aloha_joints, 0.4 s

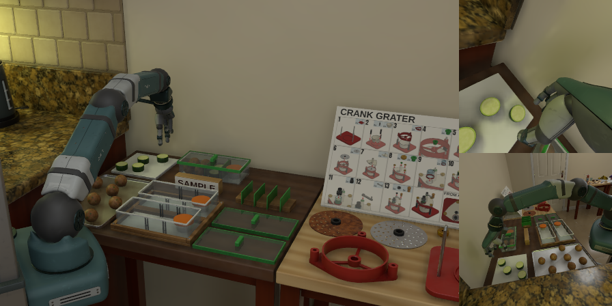R joints -48 54 45 57 -2, 528 544 89, -14 -18 -97, 63 74 -22, 39, tips 15 10 124, 15 84 126, 6 44 74. Torso joints 487. Base. Camera -136 -1217 797, 43 82 -38, 89 -46 -1
[-0.840, 0.948, 0.786, 0.989, -0.030, 0.41, 0.015, 0.010, 0.124, 0.015, 0.084, 0.126, 0.006, 0.044, 0.074, 0.487, 0.000, 0.000, 0.000]

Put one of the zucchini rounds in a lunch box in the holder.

[-0.845, 0.968, 0.821, 0.918, 0.003, 0.41, 0.015, 0.009, 0.124, 0.015, 0.084, 0.126, 0.006, 0.044, 0.074, 0.487, 0.000, 0.000, 0.000]
